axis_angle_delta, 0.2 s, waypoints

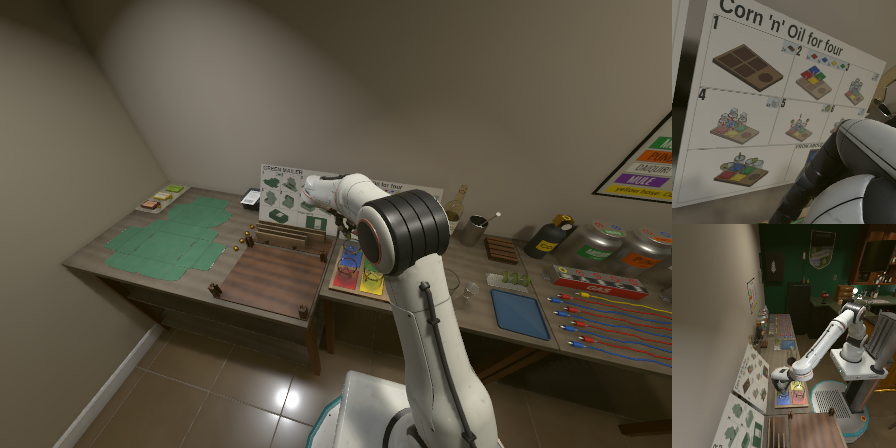R 661 284 161, 0 0 -100, 70 -71 0, 0, tips 21 56 176, 23 77 178, 9 64 90, -14 60 79, -31 59 73. Base. Camera 22 178 816, 70 17 -69, 24 -97 0

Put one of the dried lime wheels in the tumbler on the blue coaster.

position: 0.0 0.0 0.0; thumb: 0.2 1.2 -0.4; index: 0.2 -1.2 -0.5; middle: 0.0 0.0 0.0; ring: 0.0 0.0 0.0; little: 0.1 0.0 0.0
base: 0.0 0.1 0.0
